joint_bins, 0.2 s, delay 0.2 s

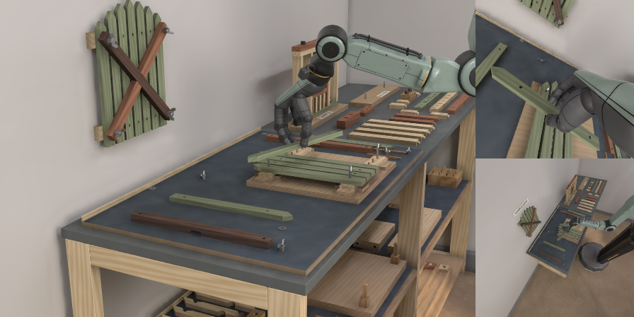R joints -21 4 104 -17 -86 38, 545 135 134, -14 6 -99, 94 -32 -15, 24, tips 20 34 148, 31 77 149, 8 76 150, -13 52 67. Torso joints 836. Base. Camera -33 1626 580, 43 -86 -29, -90 -44 -2

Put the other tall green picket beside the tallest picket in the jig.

131 130 125 120 114 163 20 128 128 128 128 128 128 128 128 128 128 128 128 128 128 128 128
